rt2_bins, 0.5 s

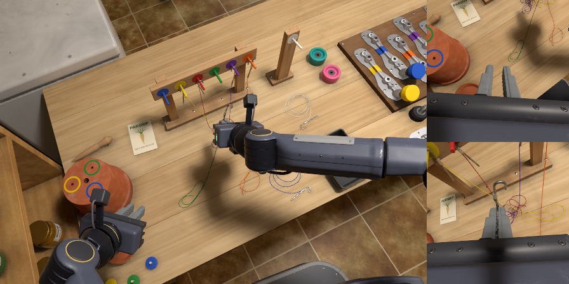R 636 98 144, 70 11 -70, -13 -95 -27, 2. L 479 363 205, 48 -32 -82, -56 -83 0, 15. Camera 276 212 879, 40 -9 -91, -33 -94 -6

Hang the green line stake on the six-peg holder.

0 166 113 136 84 96 169 255 128 128 128 128 128 128 221
